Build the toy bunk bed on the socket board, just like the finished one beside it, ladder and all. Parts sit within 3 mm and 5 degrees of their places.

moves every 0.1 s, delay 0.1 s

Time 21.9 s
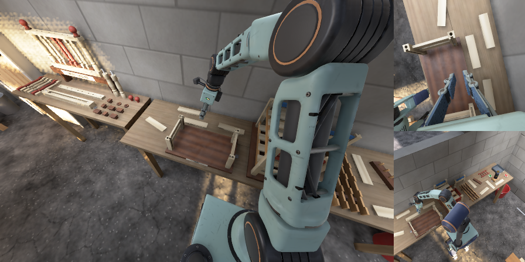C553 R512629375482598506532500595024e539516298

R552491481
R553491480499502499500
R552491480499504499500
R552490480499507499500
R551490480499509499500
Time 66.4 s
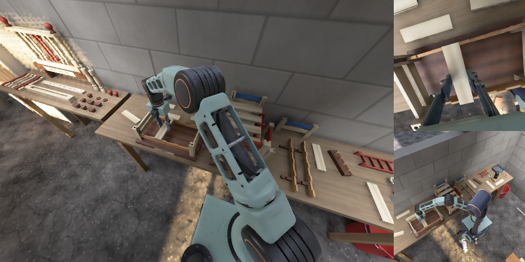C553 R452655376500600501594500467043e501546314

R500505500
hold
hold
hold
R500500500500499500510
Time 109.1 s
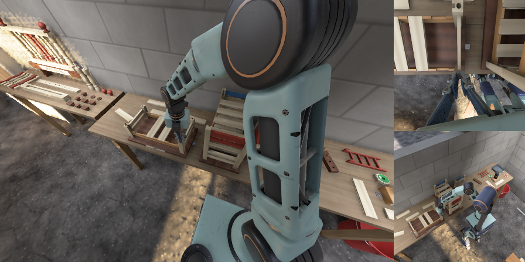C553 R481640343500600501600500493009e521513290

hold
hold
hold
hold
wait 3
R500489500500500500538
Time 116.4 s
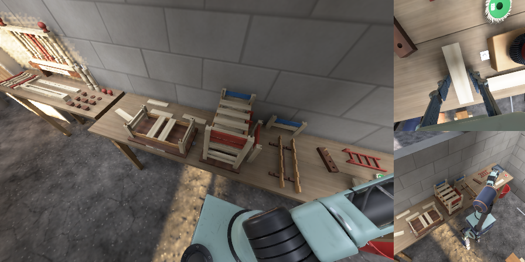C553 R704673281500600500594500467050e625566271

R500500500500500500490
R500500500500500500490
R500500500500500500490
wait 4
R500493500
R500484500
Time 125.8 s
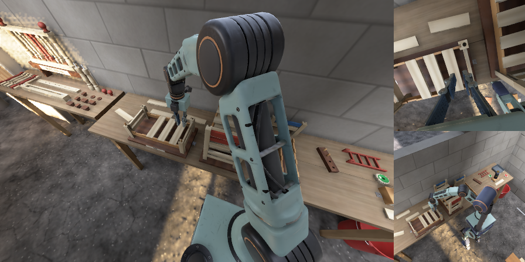C553 R482635367500600501594500467022e515521298

R542466494500502499500
R543467494500502499500
R547475493500503499500
R550485492500504499500
R553492493500504499500
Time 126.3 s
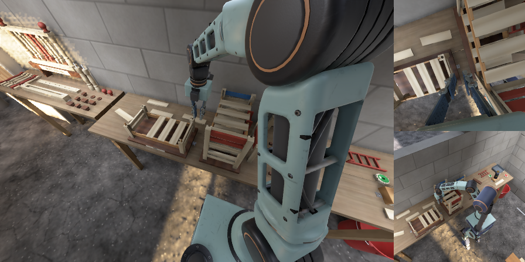C553 R505617364500600502593500463022e527510286

R554496493501505499500
R554498493501506499500
R555498492501508499500
R554497492502511498500
R556497492503514497500
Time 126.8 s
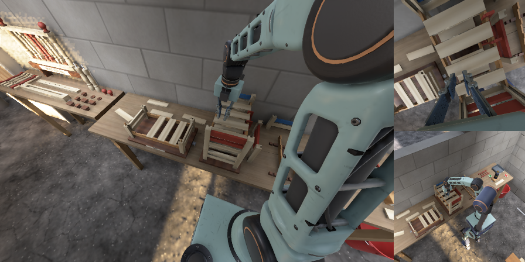C553 R534615359501600504588501453022e536505278

R555498492503516497500
R554498493503517497500
R553499493504518496500
R553499492504518495500
R555499492503518495500
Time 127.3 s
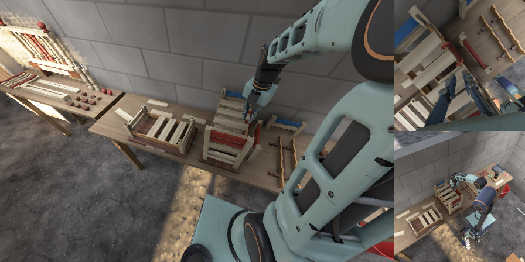C553 R563614355508599509571500429022e542503273

R555500492502518496500
R555503492502518496500
R554505492502518495500
R552511493502518495500
R550518494502517495500e504509522
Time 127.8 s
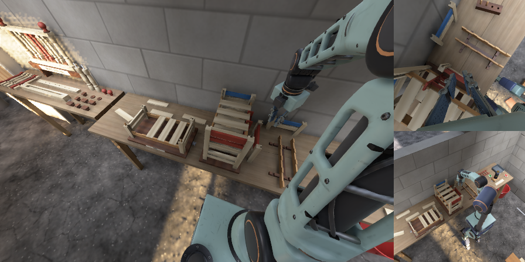C553 R593614350519598509543500410022e546504275

R550522492501516495500
R549521493501516495500
R550521493501515495500
R550521493501512495500
R550522493501510496500
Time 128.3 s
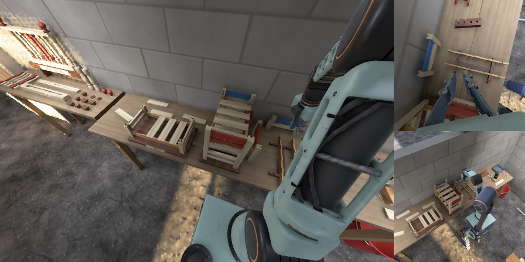C553 R620625346528596503514499401022e551510289

R550521492501508497500
R550521492500506498500
R550521492500504498500
R550522493500503498500
R549521493501503499500
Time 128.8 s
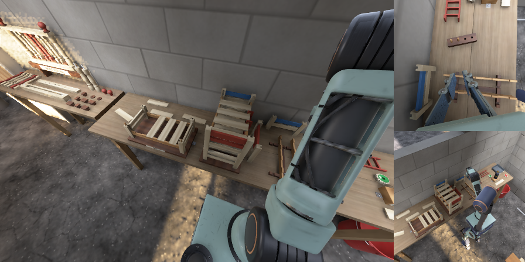C553 R648637341533595499499499400022e565522300

R549521493501503499500
R549521493501503498500
R549522494
R548520494500501499500
R544518493
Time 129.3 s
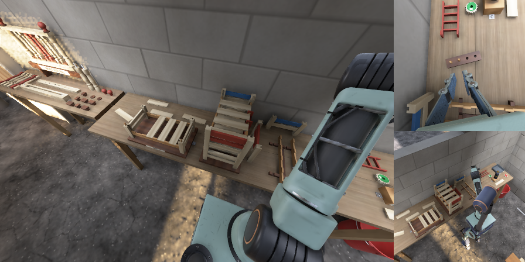C553 R675649337534594497493500400022e584537305

R535515495
R520508497501500499500
R506503500
hold
R499499501
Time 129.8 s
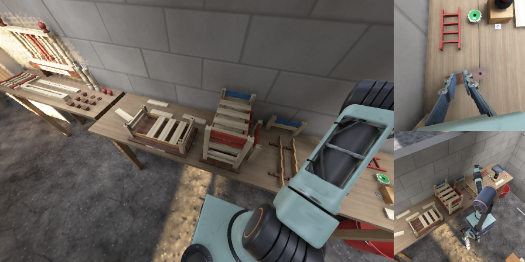C553 R690655335534594497492500400022e596548304

hold
hold
R498514500
R497527500
R498529500
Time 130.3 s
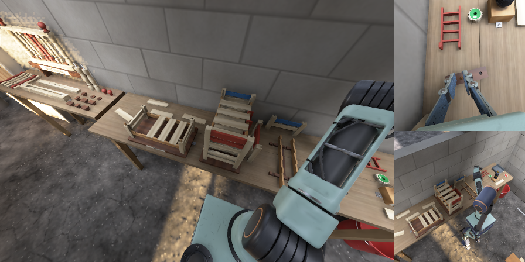C553 R689659335534594497492500400022e596548305

R499520500
R499510500
hold
hold
R501499500500500500478
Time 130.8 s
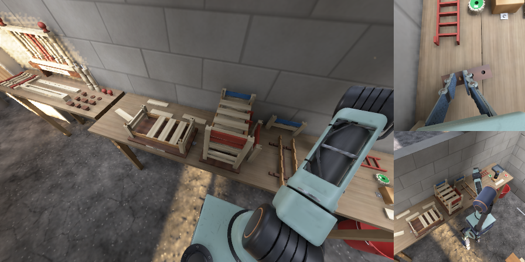C553 R689666335535594497492500400022e597553306

R501500500
hold
hold
hold
hold
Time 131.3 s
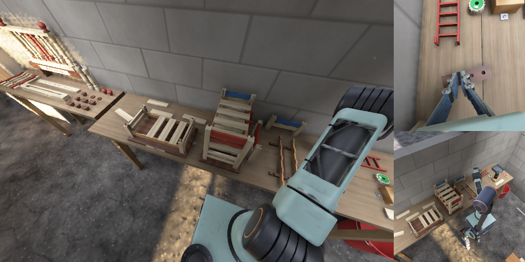C553 R689666335535594497492500400009e597553306

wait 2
R500492500
R498484500
R492475502
R484473504
R470473508
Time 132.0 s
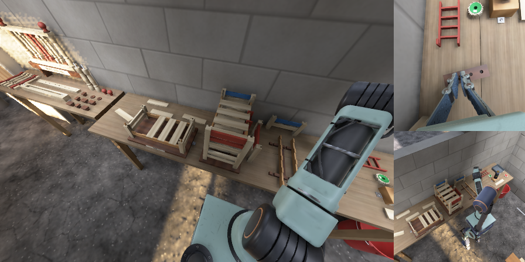C553 R687660335535594498492500400009e595548306

R457476511
R451477512
R449477512
R451478511
R451478512
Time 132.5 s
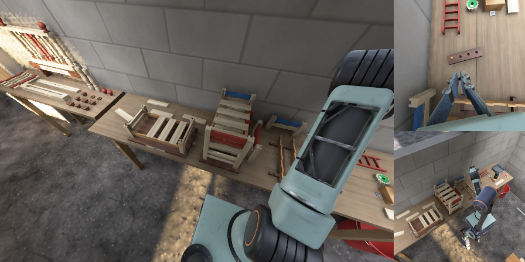C553 R666647341535594498493501400009e577533306

R450478512
R450478512
R451478512
R451478512
R450478512
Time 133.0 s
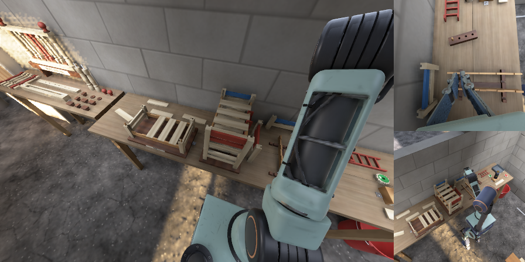C553 R636633348535594498493500400009e553519302

R450478512
R450477512
R451478512
R450478513
R450478512
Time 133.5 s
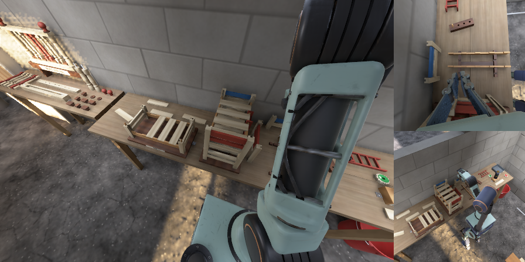C553 R612622354535594498493500400009e540514295

R450478512
R451478512
R450482513
R448486513
R447492513
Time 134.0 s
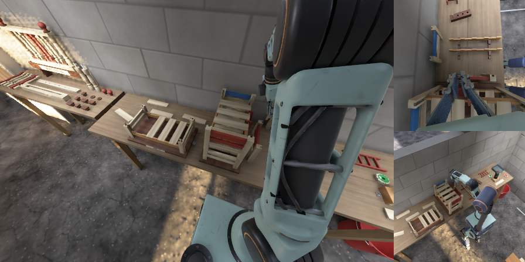C553 R585611361535594498493500400009e530510288

R447498512
R445501513
R445501513
R446502513
R447503513
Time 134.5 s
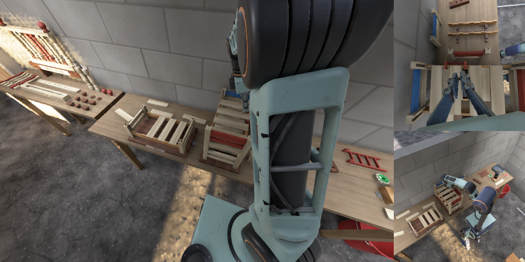C553 R556609368535594497492500400009e521512288

R446503513
R445503514
R447503513
R446505513
R448512512
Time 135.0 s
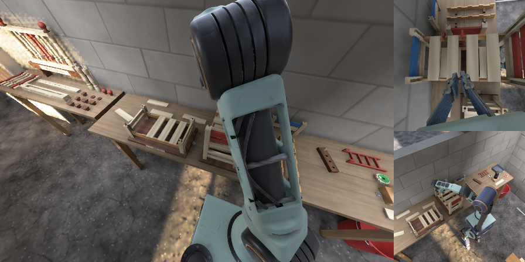C553 R527610375535594497492500400009e510519293

R451520512
R456529511
R462535510
R467537508
R474532506
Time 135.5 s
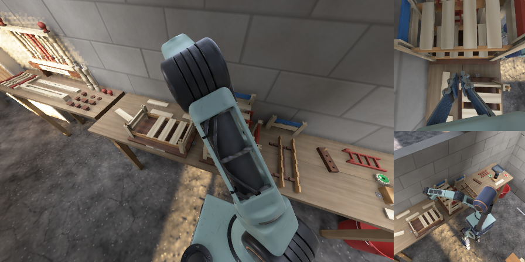C553 R502622382535594497492500400009e498533301

R486518503
R496505501
hold
hold
R501506501
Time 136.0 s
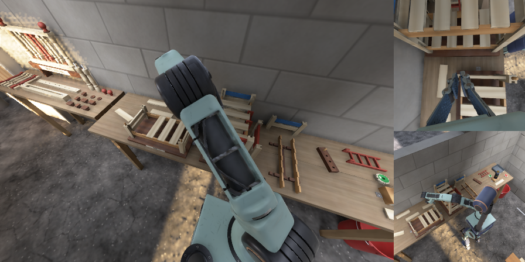C553 R495631383535594498492500400009e494539304

R502512501
R502515501
R501513501
R500512500
R500511500
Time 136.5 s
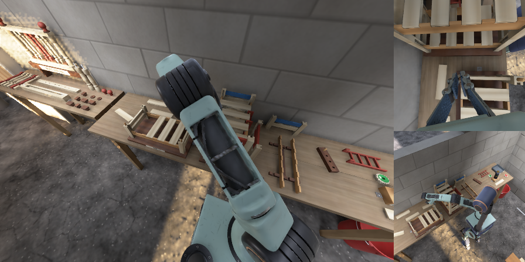C553 R496636384535594497492500400009e494541306

R500507500
hold
hold
R500501500500500500513
hold
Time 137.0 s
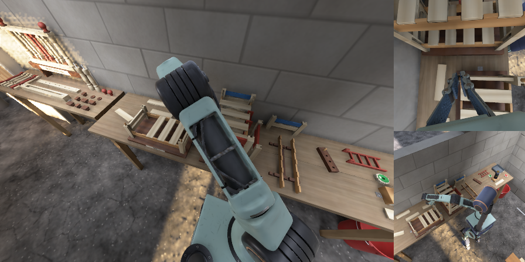C553 R496639384535594498492500400009e493542306

hold
hold
hold
hold
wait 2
R501488500
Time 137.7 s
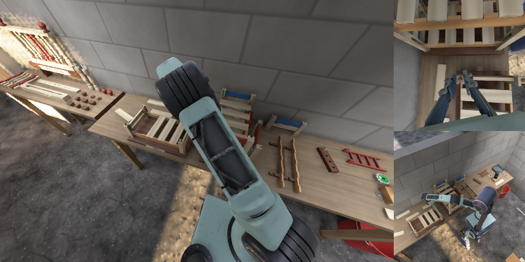C553 R496639383535594498492500400022e493542306

R503477499
R513470497
R525469495
R537468493
R544470492
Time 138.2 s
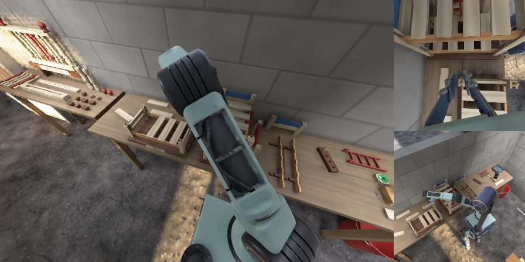C553 R501628382535594498493500400022e497535302

R549477491
R552485490
R553491489
R554495490
R555496490
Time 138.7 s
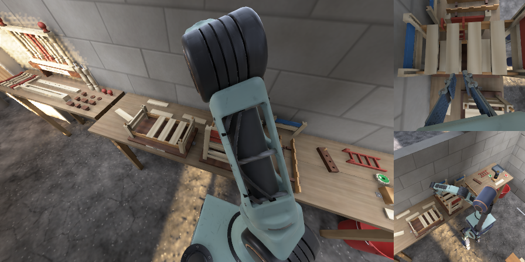C553 R527617377534594498493500400022e509521296

R555497490
R555497489
R555497489
R554498490
R556499490
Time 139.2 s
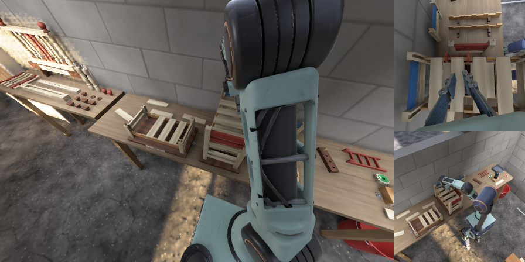C553 R557615371534594498493500400022e521515293

R555500489
R554500489
R555502489
R554505490
R554511490
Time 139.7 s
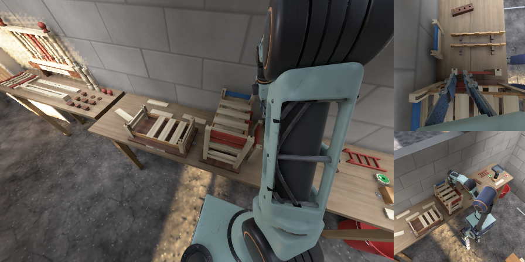C553 R587615365534594498493500400022e532513293

R551516490
R551520490
R551521490
R551520491
R550520490
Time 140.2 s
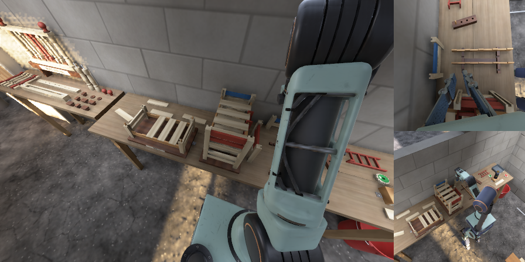C553 R615624359534594497492500400022e544517300

R551521490
R551521490
R551520490
R550520490
R551521490
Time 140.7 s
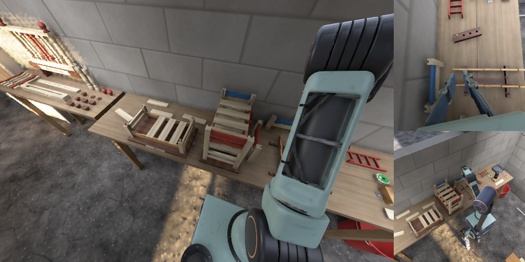C553 R642635353534594497492499400022e560525306

R551520490
R550520490
R550520490500499499500
R550521491
R550520491
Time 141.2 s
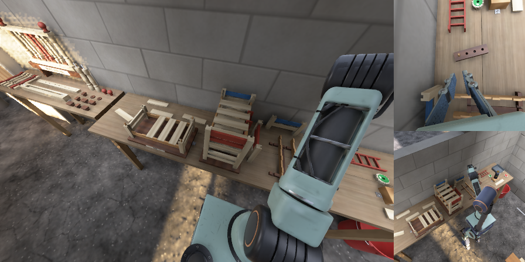C553 R670647348534594497493499400022e581539309

R545518491
R537515492
R521509496
hold
hold
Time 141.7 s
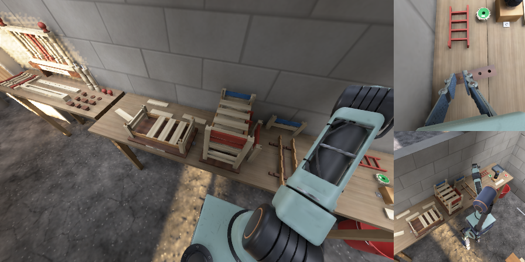C553 R691656343534594497493499400022e596553307

hold
R498513500
R496526501
R496528501
R498520501
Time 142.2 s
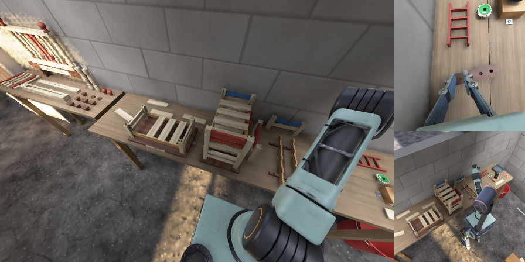C553 R690661344535594497493499400022e597555308

R499510500
hold
R500500500
R500500500500501500478
R500500500
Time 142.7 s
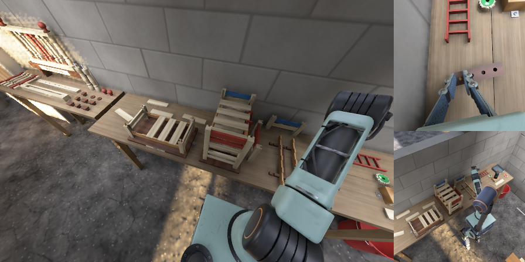C553 R690666344535594497493500400022e597558309

hold
hold
hold
hold
hold
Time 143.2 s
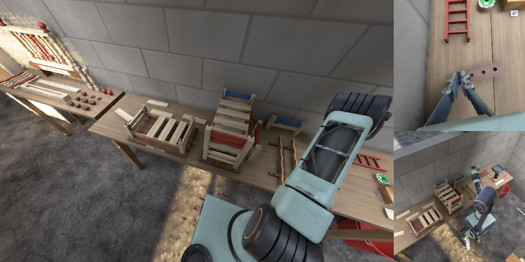C553 R690666344535594497492500400009e597558309

hold
R500492500
R499484500
R493476501
R484473503
R470473506
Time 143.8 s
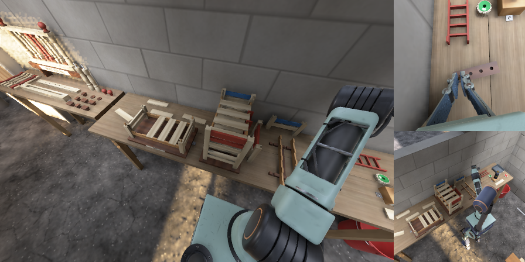C553 R688659344535594497492500400009e595554309

R458475508
R451477510
R451477510
R451478509
R452478509
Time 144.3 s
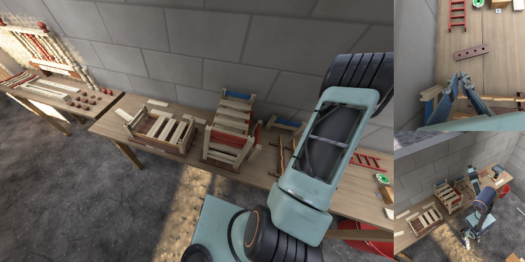C553 R664645349535593497492500400009e578537309

R452478510
R451477510
R451477510
R452477510
R452478509
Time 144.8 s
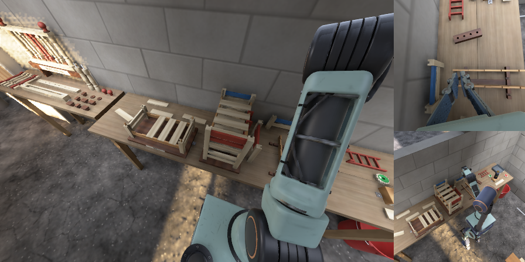C553 R638633354535594497492500400009e558524306

R451478510
R451477510
R451477510
R452478510
R452478509
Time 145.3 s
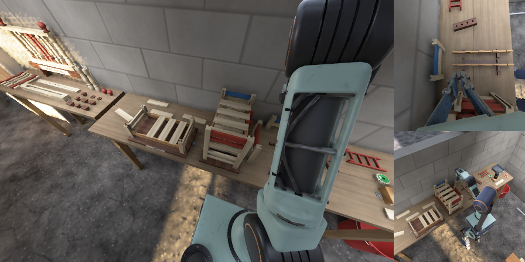C553 R612620360535594497492500400009e542516299

R451478510
R450478510
R450482510
R450489510
R447495511
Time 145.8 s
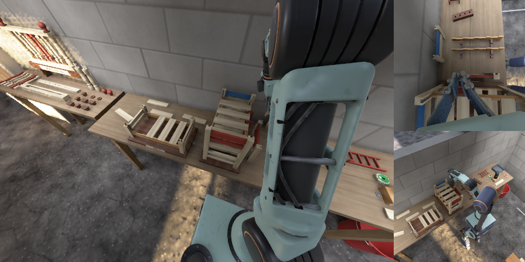C553 R585610365535594497492500400009e532512291

R447499511
R446500511
R447501510
R446501511
R446502511
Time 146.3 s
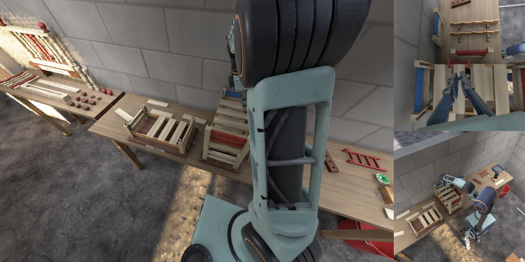C553 R556609371535594497492500400009e522513291

R447503510
R446504510e477513507
R446504511e476515508
R446504511
R447506510
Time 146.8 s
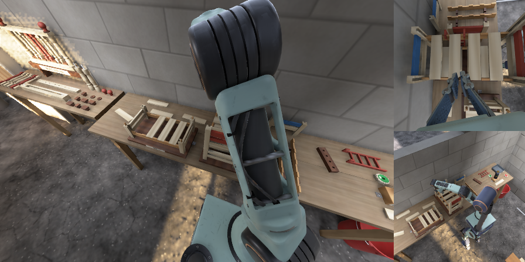C553 R527610377535593497492500400009e510520295

R449510510
R451518510
R452525510
R453528509
R455527509
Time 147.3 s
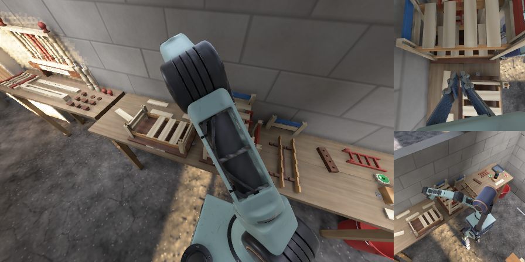C553 R500619383536593496492499400009e499533302

R460524508
R467521507
R481512503
hold
R500499500
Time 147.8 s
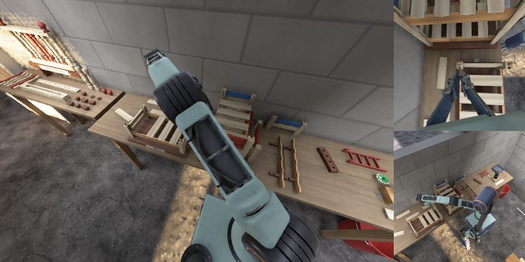C553 R483629386536593497492500400009e491548308

hold
hold
B500502500
B500506500
B500511500
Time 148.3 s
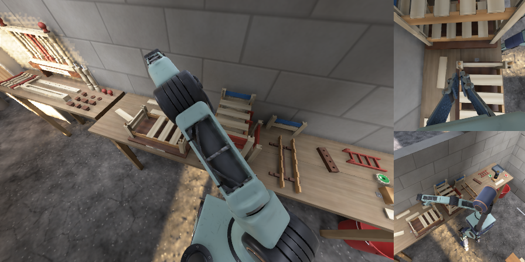C553 R483629386535594497492500400009e491548308

B500515500
B500518500
B500522500
B500525500
B500529500
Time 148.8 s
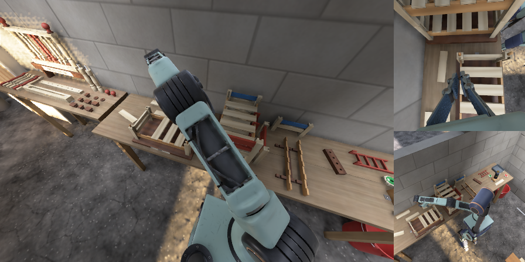C553 R483629386535594497492500400009e492547307

B500531500
B500533500
B500535500
B500536500
B500538500
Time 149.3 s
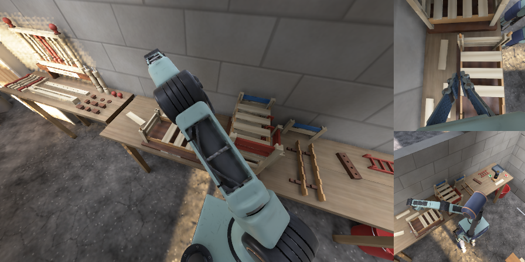C553 R483629386535594497492500400009e493547307

B500539500
B500538500
B500537500
B499537500
B499536500
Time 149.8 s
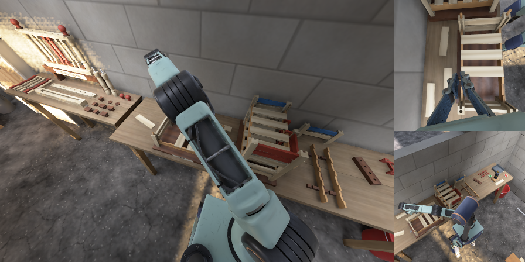C553 R483629386535594497492500400009e493548307

R500500500 B500534500
B500532500
B500529500
B500526500
B500523500
